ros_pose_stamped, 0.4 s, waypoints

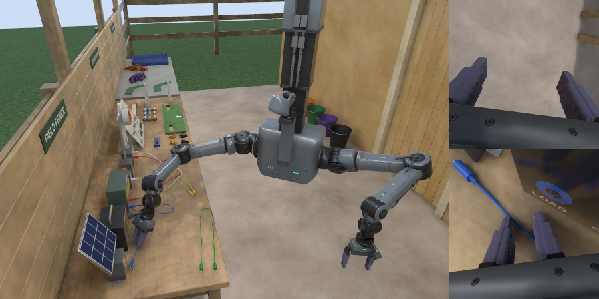R 642 -543 18, 52 -14 -84, -25 -97 0, 28. L 395 402 23, 14 -6 -99, 37 -92 11, 94. Base. Camera 1463 249 1127, -80 -34 -50, -39 92 0
right_pose: {position: {x: 0.6417, y: -0.5435, z: 0.0181}, orientation: {x: 0.951, y: -0.122, z: 0.281, w: 0.038}}
right_gripper: {position: 0.0282}
left_pose: {position: {x: 0.3948, y: 0.4020, z: 0.0234}, orientation: {x: 0.978, y: 0.192, z: 0.065, w: 0.042}}
left_gripper: {position: 0.0940}
base: {forward: 0.0000, left: 0.0000, turn_left: 0.000}

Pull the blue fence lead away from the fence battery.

right_pose: {position: {x: 0.6417, y: -0.5435, z: 0.0182}, orientation: {x: 0.951, y: -0.122, z: 0.281, w: 0.038}}
right_gripper: {position: 0.0002}
left_pose: {position: {x: 0.3948, y: 0.4019, z: 0.0234}, orientation: {x: 0.978, y: 0.192, z: 0.065, w: 0.043}}
base: {forward: 0.0001, left: -0.0002, turn_left: 0.000}
